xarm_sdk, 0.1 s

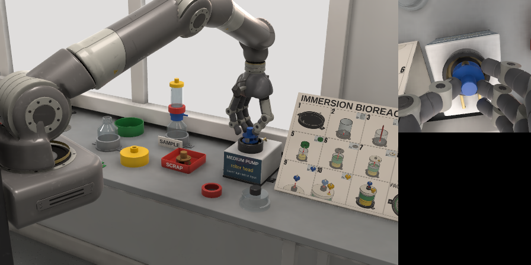R 779 93 162, 0 0 -100, -11 99 0, 17, tips 0 -15 175, 30 29 178, 0 25 177, -30 29 178. Camera -327 -911 725, 62 70 -36, 75 -66 1
arm.set_servo_cartesian([778.5, 93.1, 161.6, 180.0, 0.1, -173.6])
arm.set_gripper_position(93)
arm.move_thumb(0.0, -15.4, 175.3)
arm.move_index(30.3, 29.4, 178.1)
arm.move_middle(0.0, 24.6, 177.4)
arm.move_ring(-30.3, 29.3, 178.3)

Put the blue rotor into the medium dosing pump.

arm.set_servo_cartesian([779.0, 91.2, 157.4, 180.0, 0.1, -173.6])
arm.set_gripper_position(11)
arm.move_thumb(0.0, -6.4, 172.0)
arm.move_index(30.3, 30.0, 178.2)
arm.move_middle(0.0, 11.9, 173.3)
arm.move_ring(-30.3, 29.8, 178.4)
